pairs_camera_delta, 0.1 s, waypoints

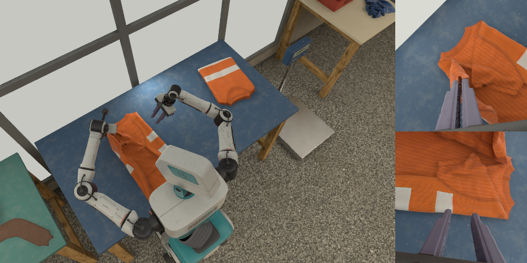R -248 -75 1801, -49 53 69, -59 -79 18, 36. L -488 -7 1693, -7 7 100, 100 7 7, 4. Base. Camera 1684, 3 -49 -87

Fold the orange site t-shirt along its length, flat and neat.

R: position x=+0 y=+0 z=+1 | L: position x=-42 y=+18 z=-18 rotation rx=-1.4 ry=-2.7 rz=-4.7 grip=+2 | base forward=+0 left=+0 turn_left=+0.0
